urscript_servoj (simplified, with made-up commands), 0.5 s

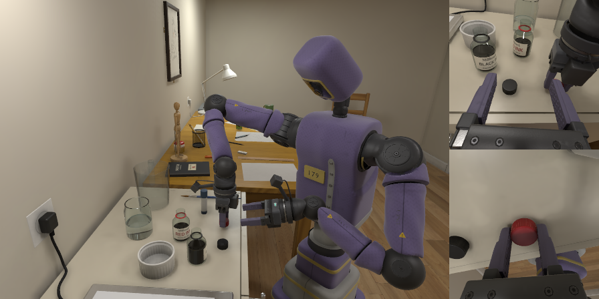R joints -49 124 23 131 80 -50 -58, 271 -213 821, 0 0 -100, -82 -58 0, 30. L joints 38 26 -83 132 -23 -53 -122, 285 -108 899, 63 -74 -22, -76 -65 1, 63. Torso joints 304. Camera 770 337 1323, -63 -70 -34, -75 67 2
right: servoj([-0.8479, 2.1618, 0.3999, 2.2838, 1.3948, -0.8768, -1.0120])
right: rq_move(144)
left: servoj([0.6698, 0.4488, -1.4512, 2.3112, -0.4089, -0.9322, -2.1302])
left: rq_move(19)
set_torso([0.304])

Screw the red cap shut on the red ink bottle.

right: servoj([-0.5538, 2.1191, 0.4997, 2.1870, 1.7981, -1.1368, -1.5746])
right: rq_move(182)
left: servoj([0.6708, 0.4495, -1.4508, 2.3134, -0.4074, -0.9335, -2.1308])
